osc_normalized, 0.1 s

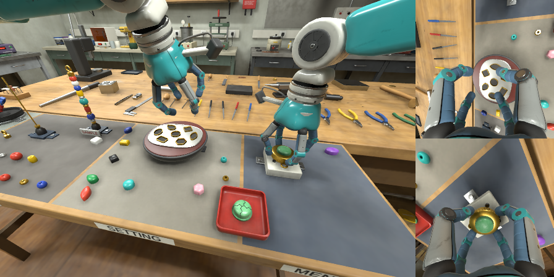R 489 2 41, -2 0 -100, 41 -91 -1, 51, tips 0 -33 123, 33 0 123, 0 31 122, -32 0 123. L 439 231 140, 42 -4 -91, -45 -88 -17, 56, tips 0 35 123, 35 0 123, 0 -35 123, -35 0 123. Base. Head 26 35. Camera 155 38 280, 73 35 -58, 44 -90 0

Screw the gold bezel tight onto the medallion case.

[0.004, -0.004, -0.001, 0.005, 0.004, 0.274, 0.00, 0.000, -0.017, 0.000, 0.014, 0.000, 0.000, 0.000, 0.014, 0.000, -0.020, 0.000, 0.000, 0.000, 0.000, 0.000, 0.000, 0.000, 0.000, 0.11, 0.000, 0.000, 0.000, 0.000, 0.000, 0.000, 0.000, 0.000, 0.000, 0.000, 0.000, 0.000, 0.000, 0.000, 0.000, 0.000, 0.000]
